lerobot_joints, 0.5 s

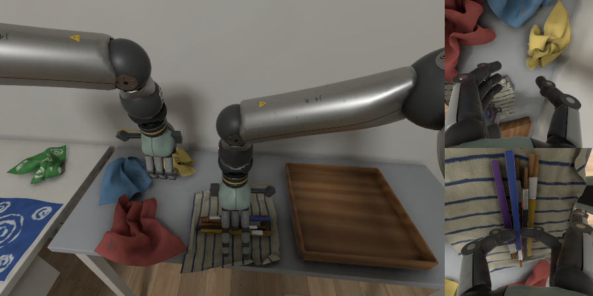R joints 109 6 -115 98 -66 24 -5, 452 5 19, -14 -2 -99, -98 -10 14, 5, tips 0 -14 128, 23 92 138, 0 9 130, -23 87 141. L joints 127 36 -121 114 -68 9 -17, 552 191 132, 26 1 -97, 97 -2 26, 60, tips 0 40 145, 23 -38 147, 0 -38 147, -23 -38 147. Torso joints 616. Base. Camera 139 9 551, 75 7 -66, 9 -100 0
{"right_j1.pos": 109.3, "right_j2.pos": 6.2, "right_j3.pos": -115.1, "right_j4.pos": 98.3, "right_j5.pos": -65.7, "right_j6.pos": 23.7, "right_j7.pos": -4.6, "right_grip.pos": 4, "right_thumb_x.pos": 0.0, "right_thumb_y.pos": -14.0, "right_thumb_z.pos": 128.4, "right_index_x.pos": 23.0, "right_index_y.pos": 91.6, "right_index_z.pos": 138.3, "right_middle_x.pos": 0.0, "right_middle_y.pos": 8.6, "right_middle_z.pos": 130.4, "right_ring_x.pos": -23.0, "right_ring_y.pos": 86.9, "right_ring_z.pos": 141.0, "left_j1.pos": 127.4, "left_j2.pos": 36.4, "left_j3.pos": -120.9, "left_j4.pos": 113.5, "left_j5.pos": -67.6, "left_j6.pos": 9.2, "left_j7.pos": -16.8, "left_grip.pos": 47, "left_thumb_x.pos": 0.0, "left_thumb_y.pos": 39.5, "left_thumb_z.pos": 144.9, "left_index_x.pos": 23.0, "left_index_y.pos": -37.7, "left_index_z.pos": 146.7, "left_middle_x.pos": 0.0, "left_middle_y.pos": -37.9, "left_middle_z.pos": 146.6, "left_ring_x.pos": -23.0, "left_ring_y.pos": -37.8, "left_ring_z.pos": 147.1, "t1.pos": 616.1, "forward.pos": 0.0, "left.pos": 0.0, "turn_left.pos": 0.0}

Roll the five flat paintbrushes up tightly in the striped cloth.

{"right_j1.pos": 109.2, "right_j2.pos": 6.2, "right_j3.pos": -115.2, "right_j4.pos": 98.3, "right_j5.pos": -65.7, "right_j6.pos": 23.7, "right_j7.pos": -4.7, "right_grip.pos": 5, "right_thumb_x.pos": 0.0, "right_thumb_y.pos": -15.0, "right_thumb_z.pos": 128.4, "right_index_x.pos": 23.0, "right_index_y.pos": 91.8, "right_index_z.pos": 138.3, "right_middle_x.pos": 0.0, "right_middle_y.pos": 9.7, "right_middle_z.pos": 130.6, "right_ring_x.pos": -23.0, "right_ring_y.pos": 86.5, "right_ring_z.pos": 141.2, "left_j1.pos": 127.4, "left_j2.pos": 36.4, "left_j3.pos": -120.9, "left_j4.pos": 113.5, "left_j5.pos": -67.6, "left_j6.pos": 9.2, "left_j7.pos": -16.8, "left_grip.pos": 48, "left_thumb_x.pos": 0.0, "left_thumb_y.pos": 39.9, "left_thumb_z.pos": 145.0, "left_index_x.pos": 23.0, "left_index_y.pos": -37.4, "left_index_z.pos": 146.7, "left_middle_x.pos": 0.0, "left_middle_y.pos": -38.3, "left_middle_z.pos": 146.6, "left_ring_x.pos": -23.0, "left_ring_y.pos": -38.2, "left_ring_z.pos": 147.1, "t1.pos": 616.1, "forward.pos": 0.0, "left.pos": 0.0, "turn_left.pos": 0.0}
